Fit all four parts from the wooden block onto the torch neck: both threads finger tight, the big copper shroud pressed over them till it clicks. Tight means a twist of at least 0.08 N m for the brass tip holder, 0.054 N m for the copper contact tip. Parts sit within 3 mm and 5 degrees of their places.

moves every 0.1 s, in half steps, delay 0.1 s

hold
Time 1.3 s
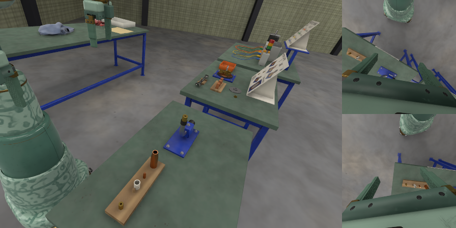C535 R420564317500600500511500599110e348507324 L441547417499600500512500599110e380505452

Le505500509
Le514498523
Le518498529
hold
hold
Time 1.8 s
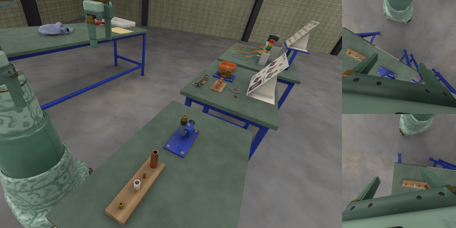C535 R420564317500600500511500599110e348507324 L441547417499600501512500599110e382504456

L498498499
hold
hold
hold
B501501500
B504502500
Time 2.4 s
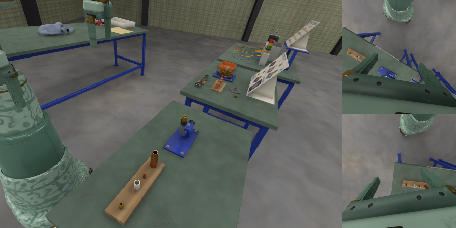C535 R420564317500600500511500599110e348507324 L441547417499600500512500599110e382504457

B508504500
B511507500
B514509500
R501498503 B518510500
B521512500
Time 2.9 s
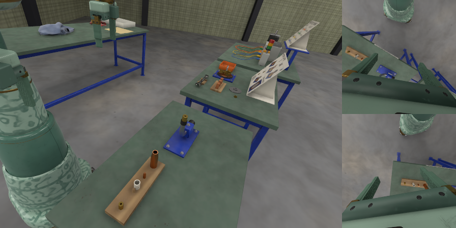C535 R425564319500600500511500599110e353507326 L446547419499600500512500599110e387504459

B523514500
B525515500
B527516500
B529517500
B530518501
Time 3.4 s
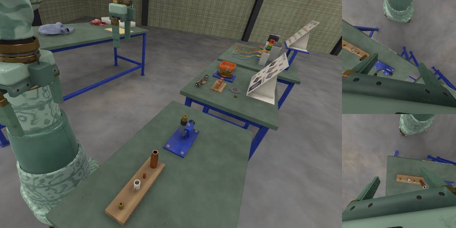C535 R439564325500600500511500599110e366507332 L460547425499600500512500599110e401504465

B531518501
B531518500
B531519500
B530518500
B529517500
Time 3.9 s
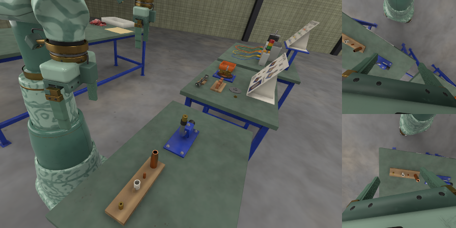C535 R457564334500600500511500599110e384507340 L478547433499600500511500599110e419504473

B528517500
B527516500
B525515500
B522513500
B519511500
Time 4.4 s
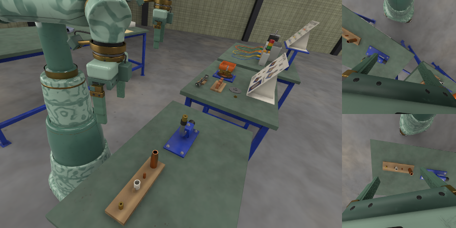C535 R473564341500600500511500599110e400507348 L494547441499600500511500599110e435504480

B517510500
B514508500
B510506500
B506504500
hold
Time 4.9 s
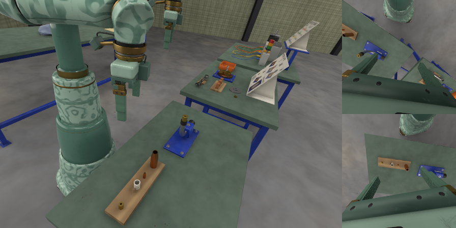C535 R482564345500600500511501599110e409507352 L503547445499600500511500599110e444504484

hold
hold
hold
hold
hold
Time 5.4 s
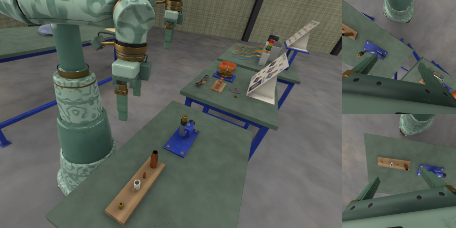C535 R482564345500600500511500599110e410507352 L503547445499600500511500599110e445504485

R504498502500498500500
R513492505500490496500
R530484512501480492500e514492482
R546476519500468489500e525486471
R556470526500456489500e534480466
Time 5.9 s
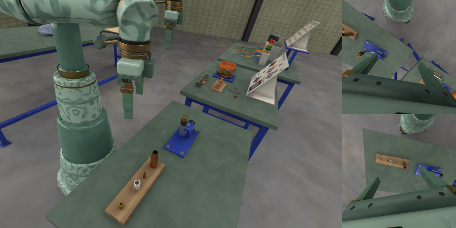C535 R486562347503600500503500600110e412507350 L503547445499600500511500599110e445504485

R561464530499446487500e539474458
R560460532498438484500e542466451
R555460529497432486500e545458445
R543466522494428489500e545448439
R530472512492426492500e542440435
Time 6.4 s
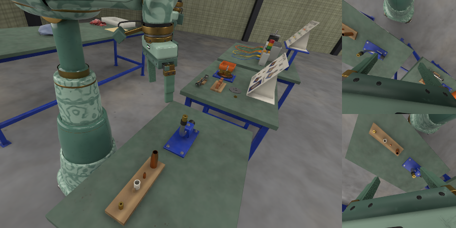C535 R502553354514599502453505588110e423499338 L503547445499600500511500599110e445504485

R514480497491428496500e536434435
R499486476491430501500e529428436
R485492457490436504500e520422437
R473498439491444507500e510420439
R464500424492452510500e502422442
